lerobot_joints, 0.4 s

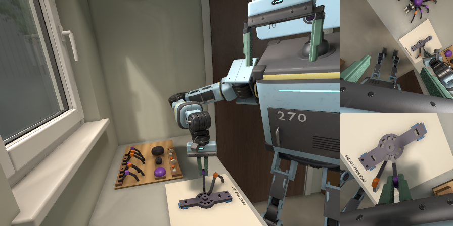R joints 73 71 -62 134 69 -83 27, 372 -291 857, 11 8 -99, 54 -84 -1, 11. L joints 148 0 -75 65 -64 115 -104, 431 -33 1272, 0 0 -100, 0 -100 0, 110. Torso joints 419. Base. Camera 888 70 1290, -69 -68 -27, -67 73 -12
{"right_j1.pos": 72.9, "right_j2.pos": 70.9, "right_j3.pos": -61.6, "right_j4.pos": 133.8, "right_j5.pos": 69.2, "right_j6.pos": -82.8, "right_j7.pos": 27.0, "right_grip.pos": 10, "left_j1.pos": 147.7, "left_j2.pos": 0.0, "left_j3.pos": -74.6, "left_j4.pos": 65.3, "left_j5.pos": -64.3, "left_j6.pos": 115.5, "left_j7.pos": -104.3, "left_grip.pos": 100, "t1.pos": 418.8, "forward.pos": 0.0, "left.pos": 0.0, "turn_left.pos": 0.0}

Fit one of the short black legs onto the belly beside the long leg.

{"right_j1.pos": 72.4, "right_j2.pos": 70.7, "right_j3.pos": -61.9, "right_j4.pos": 133.6, "right_j5.pos": 68.4, "right_j6.pos": -82.4, "right_j7.pos": 26.7, "right_grip.pos": 5, "left_j1.pos": 147.7, "left_j2.pos": 0.0, "left_j3.pos": -74.6, "left_j4.pos": 65.3, "left_j5.pos": -64.3, "left_j6.pos": 115.4, "left_j7.pos": -104.3, "left_grip.pos": 100, "t1.pos": 418.9, "forward.pos": 0.0, "left.pos": 0.0, "turn_left.pos": 0.0}
